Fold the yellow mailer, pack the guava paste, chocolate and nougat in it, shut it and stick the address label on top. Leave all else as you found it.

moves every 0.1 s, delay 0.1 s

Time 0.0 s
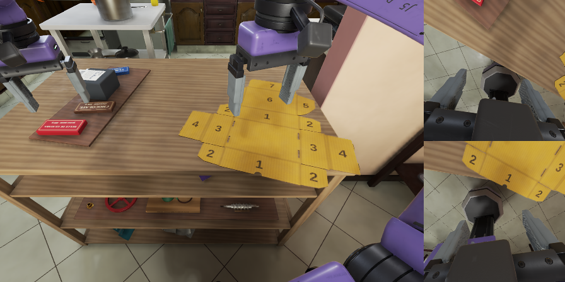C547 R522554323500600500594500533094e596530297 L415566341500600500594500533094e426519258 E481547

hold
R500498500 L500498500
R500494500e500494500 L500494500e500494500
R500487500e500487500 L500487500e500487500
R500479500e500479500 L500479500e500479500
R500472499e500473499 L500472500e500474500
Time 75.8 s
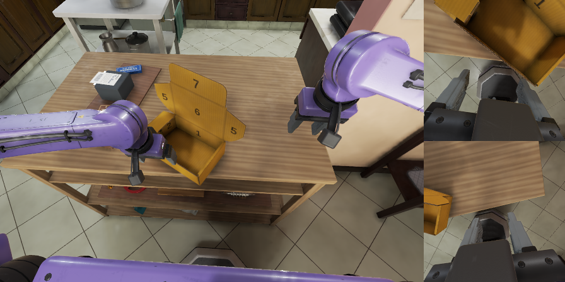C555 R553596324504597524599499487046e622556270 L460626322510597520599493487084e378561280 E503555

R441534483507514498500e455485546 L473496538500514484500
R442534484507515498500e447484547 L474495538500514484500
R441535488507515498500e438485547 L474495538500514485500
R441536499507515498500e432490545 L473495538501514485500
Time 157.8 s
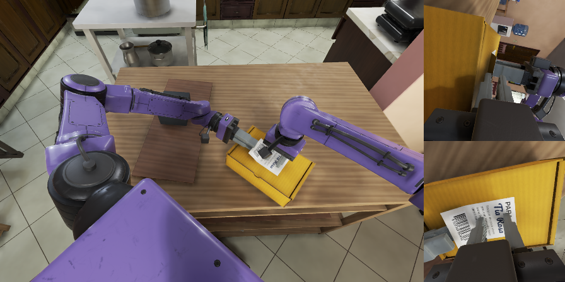C556 R549639324500600500576500435032e594567255 L534634336583514446512401492012e422584339 E540556

R484490514e484500511 L460472533
R476493520e475504517 L457478535499500500540
R477503518 L459479532499500500540
R485511512 L466476527499500500540
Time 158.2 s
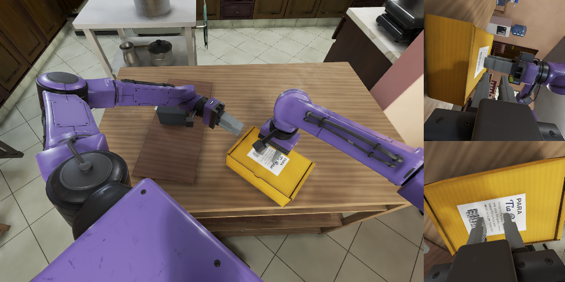C556 R545636328500600500576500435032e590566258 L522626346583514446512401492035e414580335 E540556

R494512505 L478480518500500500510
R499506501
R501492499
R502480497500500500528
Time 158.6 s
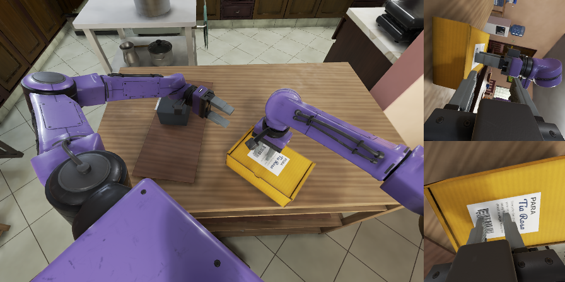C556 R542639330500600500576500435032e586568261 L515620352583514446512401492060e411578333 E540556

R509463488e516477487
R517452476e527472478
R525445466e535469469
R527446463 L501499498
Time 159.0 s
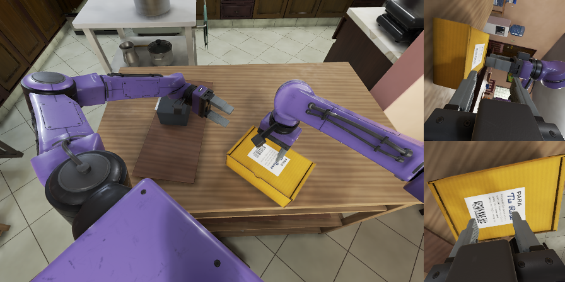C556 R545628326500600500576500435060e590563257 L515620352583514446512401493060e411578332 E540556

R520460471
R511477483
hold
hold
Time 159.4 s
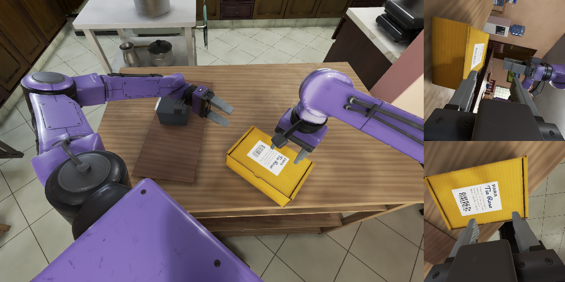C556 R551616318500600501576500435060e598554249 L515620352583514446512401493060e410578333 E540556

hold
hold
hold
hold
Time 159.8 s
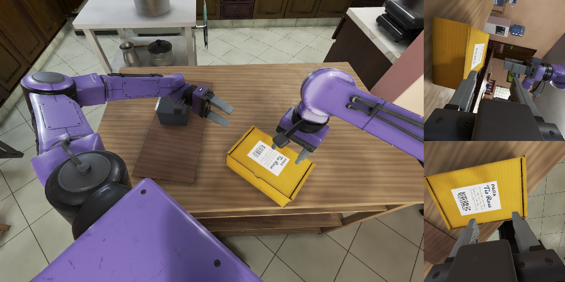C556 R551616317500600500576500435060e599554248 L515620352583514446512401493060e410578332 E540556

hold
hold
hold
hold
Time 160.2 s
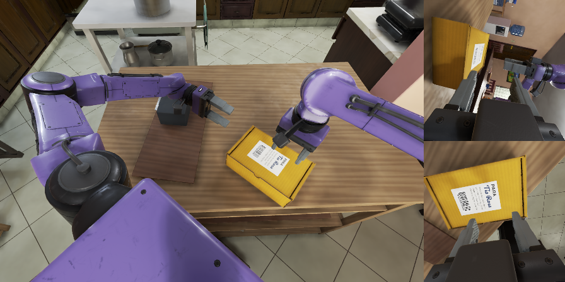C556 R551616317500600500576500435060e599554248 L515620352583514446512401493060e410578332 E540556

hold
hold
hold
hold
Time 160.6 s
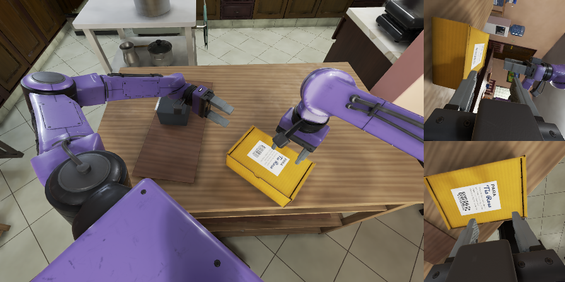C556 R551616317500600500576500435060e599554248 L515620352583514446512401493060e410578332 E540556

done
